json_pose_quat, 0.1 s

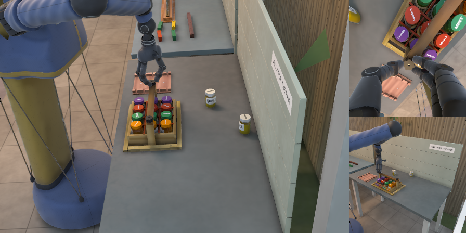R 583 -86 160, 0 0 -100, -69 -72 0, 20, tips 0 -21 176, 15 21 178, -15 21 178. Base. Camera 1214 -1734 1185, -25 78 -58, 96 27 -6
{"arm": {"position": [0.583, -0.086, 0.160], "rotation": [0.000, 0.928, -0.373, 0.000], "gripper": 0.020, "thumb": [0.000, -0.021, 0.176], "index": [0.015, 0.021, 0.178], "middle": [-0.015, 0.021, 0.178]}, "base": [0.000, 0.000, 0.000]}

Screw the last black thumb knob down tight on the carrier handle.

{"arm": {"position": [0.585, -0.087, 0.160], "rotation": [0.000, 0.833, -0.554, -0.001], "gripper": 0.006, "thumb": [0.000, -0.013, 0.173], "index": [0.015, 0.014, 0.175], "middle": [-0.015, 0.014, 0.175]}}
